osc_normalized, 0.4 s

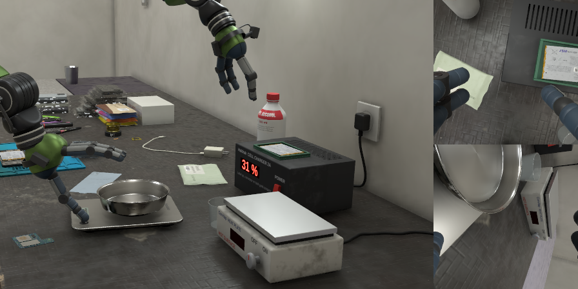R 610 -118 96, 81 30 -50, 47 17 86, 126, tips 0 -73 147, 12 74 147, -12 74 147. L 768 247 244, 16 31 -94, 79 -61 -6, 71, tips 0 45 146, 12 -44 147, -12 -44 147. Camera 1222 -1067 461, -35 90 -24, 93 37 2

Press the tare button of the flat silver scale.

[0.029, 0.029, 0.218, 0.026, -0.056, 0.027, -1.00, 0.000, -0.011, -0.004, 0.000, 0.000, 0.000, 0.000, 0.000, 0.000, 0.000, 0.000, 0.000, 0.000, 0.000, 0.000, -0.13, 0.000, 0.000, 0.000, 0.000, 0.000, 0.000, 0.000, 0.000, 0.000]
